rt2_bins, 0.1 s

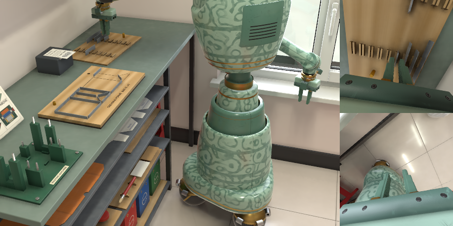R 3 -377 549, 1 1 -100, -87 -50 -1, 30. L 509 461 854, 1 -1 -100, 70 72 0, 12. Base. Camera -1539 921 1652, 80 -31 -52, -37 -93 -2

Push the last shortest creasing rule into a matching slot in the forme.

0 128 128 128 128 128 128 185 128 128 120 129 130 126 227 128 128 128
